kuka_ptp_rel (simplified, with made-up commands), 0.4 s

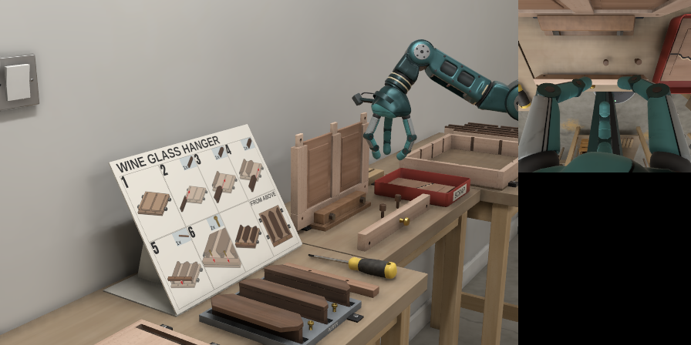R joints -84 15 105 23 -86 146, 84 430 175, 1 2 -100, 54 -84 -1, 46, tips 0 -31 152, 27 16 152, -27 16 153. Torso joints 811. Base. Camera -1587 497 574, 95 14 -26, 15 -99 -1

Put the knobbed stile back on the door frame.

PTP_REL {A1 -3.41, A2 -3.96, A3 -6.26, A4 -0.48, A5 7.94, A6 0.54}
GRIP(46.0)
